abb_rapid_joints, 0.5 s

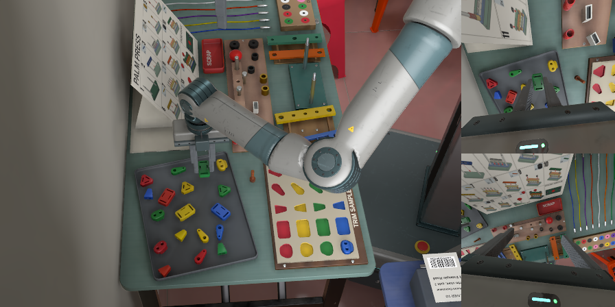R joints 90 4 -100 84 -89 80 -100, 596 85 977, 0 0 -100, 0 -100 0, 128. L joints 26 51 -34 93 55 -89 -43, 545 459 775, 1 0 -100, -91 -41 -1, 27. Torso joints 784. Camera 170 1288 2029, 21 -57 -80, -95 -32 -2
T_ROB_R: MoveAbsJ [90.1,4.0,-99.8,83.6,-88.9,80.3,-100.4], vmax, fine, tool0;
T_ROB_R: g_MoveTo 128.0;
T_ROB_L: MoveAbsJ [25.8,51.1,-33.6,92.5,55.2,-89.3,-43.2], vmax, fine, tool0;
T_ROB_L: g_MoveTo 27.4;
Set_torso [784.1];

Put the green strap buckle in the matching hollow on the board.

T_ROB_L: MoveAbsJ [5.7,65.6,-26.5,111.9,59.5,-81.9,-35.0], vmax, fine, tool0;
T_ROB_L: g_MoveTo 23.1;
